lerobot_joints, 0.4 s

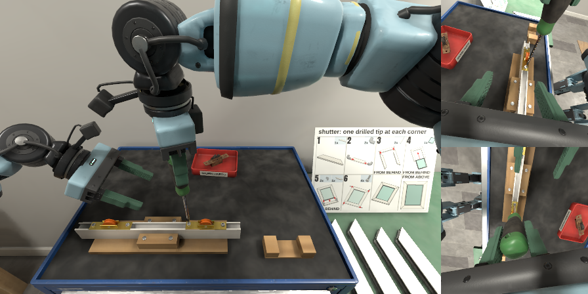R joints 126 1 -91 87 -65 91 -26, 372 73 233, -1 0 -100, 94 35 -1, 34. L joints 84 67 -74 114 -53 55 -57, 405 173 142, 1 -82 -57, -100 1 -2, 70. Torso joints 502. Base. Head 0 38. Camera 120 0 480, 79 0 -61, 0 -100 0
{"right_j1.pos": 126.2, "right_j2.pos": 1.5, "right_j3.pos": -91.4, "right_j4.pos": 86.7, "right_j5.pos": -64.5, "right_j6.pos": 90.7, "right_j7.pos": -25.5, "right_grip.pos": 30, "left_j1.pos": 84.3, "left_j2.pos": 66.6, "left_j3.pos": -73.8, "left_j4.pos": 114.3, "left_j5.pos": -52.8, "left_j6.pos": 55.3, "left_j7.pos": -57.3, "left_grip.pos": 63, "t1.pos": 502.2, "forward.pos": 0.0, "left.pos": 0.0, "turn_left.pos": 0.0, "pan.pos": 0.1, "tilt.pos": 37.9}

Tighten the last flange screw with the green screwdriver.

{"right_j1.pos": 120.5, "right_j2.pos": 1.0, "right_j3.pos": -85.4, "right_j4.pos": 85.9, "right_j5.pos": -69.9, "right_j6.pos": 96.3, "right_j7.pos": -78.8, "right_grip.pos": 1, "left_j1.pos": 84.0, "left_j2.pos": 66.5, "left_j3.pos": -73.9, "left_j4.pos": 114.1, "left_j5.pos": -52.8, "left_j6.pos": 55.3, "left_j7.pos": -57.5, "left_grip.pos": 63, "t1.pos": 503.2, "forward.pos": 0.0, "left.pos": 0.0, "turn_left.pos": 0.0, "pan.pos": 0.0, "tilt.pos": 37.9}
